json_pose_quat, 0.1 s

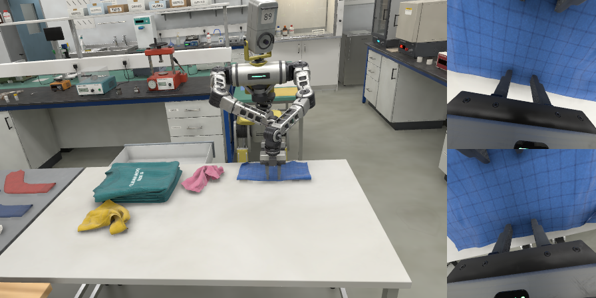R 441 58 815, 5 0 -100, -6 -100 0, 40. L 562 51 814, 1 0 -100, 6 100 0, 39. Base. Camera 1856 11 1571, -90 -12 -42, -10 99 -8
{"right": {"position": [0.441, 0.058, 0.815], "rotation": [0.000, -0.999, 0.030, -0.027], "gripper": 0.040}, "left": {"position": [0.562, 0.051, 0.814], "rotation": [0.003, 0.029, 1.000, 0.000], "gripper": 0.039}, "base": [0.000, 0.000, 0.000]}

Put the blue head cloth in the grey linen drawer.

{"right": {"position": [0.441, 0.058, 0.811], "gripper": 0.032}, "left": {"position": [0.563, 0.052, 0.813], "gripper": 0.032}}
